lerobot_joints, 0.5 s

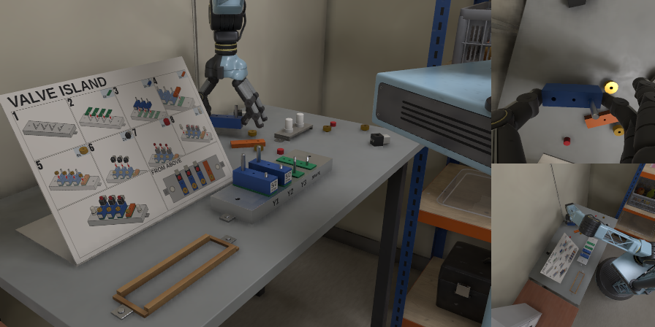R joints -43 66 -44 82 53 53 110, 805 230 56, 1 1 -100, -60 -80 -1, 86, tips 0 -58 176, 30 100 174, 0 52 178, -30 101 174. Torso joints 549. Base. Camera -406 702 460, 84 -37 -39, -40 -91 -1
{"j1.pos": -43.4, "j2.pos": 65.7, "j3.pos": -44.2, "j4.pos": 82.4, "j5.pos": 53.0, "j6.pos": 53.2, "j7.pos": 110.4, "grip.pos": 57, "thumb_x.pos": 0.0, "thumb_y.pos": -57.7, "thumb_z.pos": 175.9, "index_x.pos": 30.3, "index_y.pos": 99.8, "index_z.pos": 174.5, "middle_x.pos": 0.0, "middle_y.pos": 51.9, "middle_z.pos": 178.2, "ring_x.pos": -30.3, "ring_y.pos": 100.8, "ring_z.pos": 174.1, "t1.pos": 548.8, "forward.pos": 0.0, "left.pos": 0.0, "turn_left.pos": 0.0}

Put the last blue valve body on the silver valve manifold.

{"j1.pos": -45.8, "j2.pos": 55.2, "j3.pos": -37.7, "j4.pos": 97.7, "j5.pos": 46.7, "j6.pos": 43.5, "j7.pos": 73.3, "grip.pos": 47, "thumb_x.pos": 0.0, "thumb_y.pos": -44.8, "thumb_z.pos": 175.1, "index_x.pos": 30.3, "index_y.pos": 98.7, "index_z.pos": 175.0, "middle_x.pos": 0.0, "middle_y.pos": 32.5, "middle_z.pos": 176.1, "ring_x.pos": -30.3, "ring_y.pos": 99.3, "ring_z.pos": 174.9, "t1.pos": 548.4, "forward.pos": 0.2, "left.pos": 0.0, "turn_left.pos": 0.0}
